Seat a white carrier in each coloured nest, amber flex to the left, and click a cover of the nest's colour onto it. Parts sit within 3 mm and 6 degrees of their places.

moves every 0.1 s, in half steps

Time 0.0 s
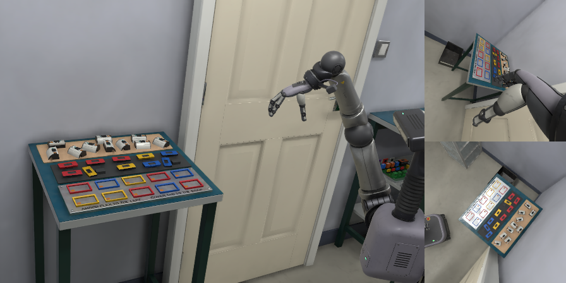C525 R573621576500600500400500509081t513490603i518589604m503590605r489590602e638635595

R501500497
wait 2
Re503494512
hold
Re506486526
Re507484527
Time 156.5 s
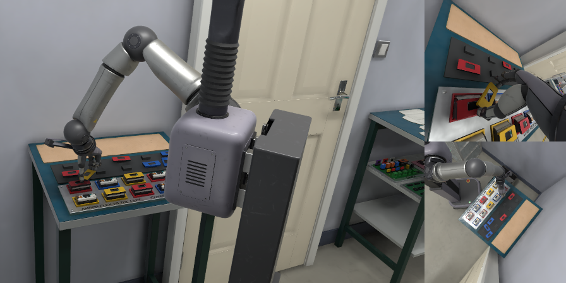C525 R429680556499600500529500596058t513503604i520573605m505573605r491534553e463574544

R518498415499590498500
R518498415499590498500
R517498418500588500500
R515500425500580500500
R511500442500562500500
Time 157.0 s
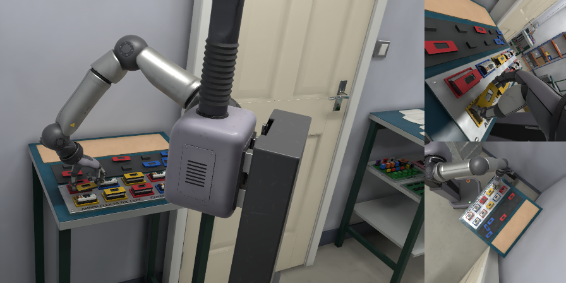C525 R432680539499600500580500559058t513503604i520573605m505573605r491534553e458579540

R510502460499544498500
R504506479
R503508490500510500500
hold
R501502497
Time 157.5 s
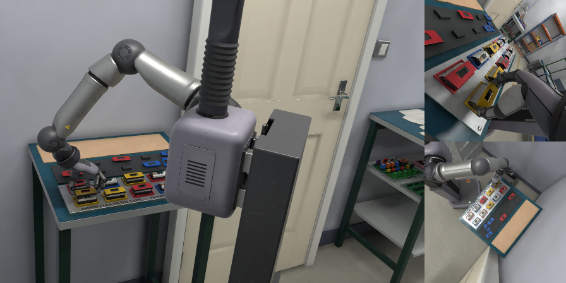C525 R433682535500600500588500547058t513503604i520573605m505573605r491534553e457582540

R501500497
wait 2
R502500499
R502502499500502500500
R502508499
R502512499
R502512499
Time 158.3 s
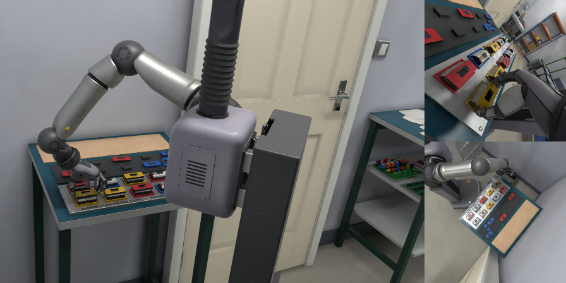C525 R433683535500600500589500546058t513503604i520573605m505573605r491534553e457583540

R501508497
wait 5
Rt500501500i500499500
Rt500499500i500500501m500499500
Rt500498500i500502500m500502500
R500496500t500497500i500503500m500503500
R500490500t500496500i500504499m500505500
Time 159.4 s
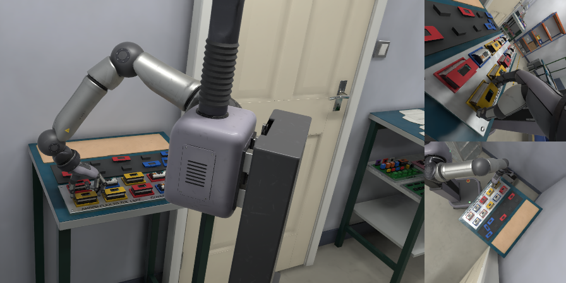C525 R433684535500600500589500546061t513501604i520574605m505575605r491534553e456584540

R499484503t500494500i500509500m500508500r500500501
R494478513t500496500i500507500
R484476530500502500500r500500502
R466482561
R450490589500504500500e501524519
